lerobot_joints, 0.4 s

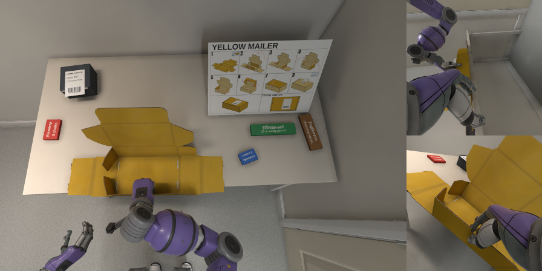R joints 65 16 -52 123 14 -107 51, 443 2 860, -5 -1 -100, 99 15 -5, 0, tips 18 41 124, 26 54 125, 5 52 124, -12 50 122. L joints -31 41 9 132 -28 7 -8, 322 245 795, 86 15 -49, -27 95 -17, 60, tips 15 -9 124, 21 -84 126, 4 -85 125, -13 -85 122. Torso joints 389. Base. Camera 369 -189 1721, 32 -1 -95, 0 -100 1
{"right_j1.pos": 64.6, "right_j2.pos": 16.4, "right_j3.pos": -52.2, "right_j4.pos": 123.4, "right_j5.pos": 14.3, "right_j6.pos": -106.7, "right_j7.pos": 51.1, "right_grip.pos": 0, "right_thumb_x.pos": 17.5, "right_thumb_y.pos": 41.2, "right_thumb_z.pos": 124.2, "right_index_x.pos": 25.6, "right_index_y.pos": 54.0, "right_index_z.pos": 125.2, "right_middle_x.pos": 4.8, "right_middle_y.pos": 52.3, "right_middle_z.pos": 124.4, "right_ring_x.pos": -12.2, "right_ring_y.pos": 49.8, "right_ring_z.pos": 121.8, "left_j1.pos": -30.8, "left_j2.pos": 41.2, "left_j3.pos": 9.3, "left_j4.pos": 131.6, "left_j5.pos": -27.6, "left_j6.pos": 7.2, "left_j7.pos": -7.7, "left_grip.pos": 63, "left_thumb_x.pos": 14.8, "left_thumb_y.pos": -9.2, "left_thumb_z.pos": 124.1, "left_index_x.pos": 21.0, "left_index_y.pos": -84.4, "left_index_z.pos": 125.6, "left_middle_x.pos": 3.8, "left_middle_y.pos": -84.6, "left_middle_z.pos": 125.1, "left_ring_x.pos": -12.6, "left_ring_y.pos": -85.0, "left_ring_z.pos": 121.7, "t1.pos": 389.0, "forward.pos": 0.0, "left.pos": 0.0, "turn_left.pos": 0.0}

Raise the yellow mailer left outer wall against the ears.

{"right_j1.pos": 62.9, "right_j2.pos": 22.0, "right_j3.pos": -50.5, "right_j4.pos": 128.5, "right_j5.pos": 22.0, "right_j6.pos": -101.4, "right_j7.pos": 43.0, "right_grip.pos": 0, "right_thumb_x.pos": 19.5, "right_thumb_y.pos": 72.9, "right_thumb_z.pos": 107.5, "right_index_x.pos": 19.1, "right_index_y.pos": 35.6, "right_index_z.pos": 115.6, "right_middle_x.pos": 5.0, "right_middle_y.pos": 44.9, "right_middle_z.pos": 120.7, "right_ring_x.pos": -11.5, "right_ring_y.pos": 45.4, "right_ring_z.pos": 119.8, "left_j1.pos": -30.8, "left_j2.pos": 41.2, "left_j3.pos": 9.3, "left_j4.pos": 131.5, "left_j5.pos": -27.6, "left_j6.pos": 7.2, "left_j7.pos": -7.7, "left_grip.pos": 63, "left_thumb_x.pos": 14.9, "left_thumb_y.pos": -9.0, "left_thumb_z.pos": 124.1, "left_index_x.pos": 21.0, "left_index_y.pos": -84.7, "left_index_z.pos": 125.5, "left_middle_x.pos": 3.8, "left_middle_y.pos": -84.8, "left_middle_z.pos": 125.1, "left_ring_x.pos": -12.5, "left_ring_y.pos": -85.3, "left_ring_z.pos": 121.6, "t1.pos": 389.0, "forward.pos": -0.1, "left.pos": -0.1, "turn_left.pos": 0.0}
